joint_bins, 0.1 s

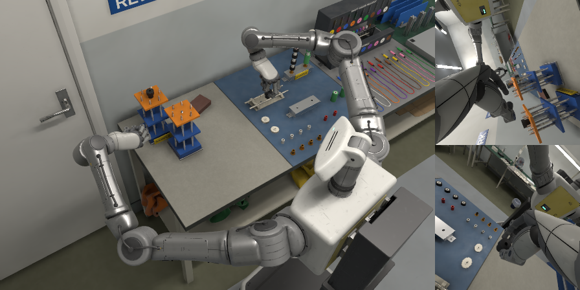R joints 99 61 -86 86 137 -113 -127, 581 -287 233, 0 1 -100, -100 5 0, 23, tips 15 31 134, 26 70 135, 7 70 135, -11 46 60. L joints 55 54 -18 77 130 -81 -134, 733 239 260, 62 -71 -34, 75 66 0, 8, tips 17 -33 122, 18 -69 124, 7 -46 80, -11 -43 71. Torso joints 639. Base. Camera -165 670 1362, 46 -42 -78, -67 -75 1

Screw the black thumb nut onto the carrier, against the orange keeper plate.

148 127 102 122 135 128 108 20 128 128 128 128 128 128 128 128 128 128 128 128 128 128 128 128 128 128 128 21 128 128 128 128 128 128 128 128 128 128 128 128 127 128 128 128
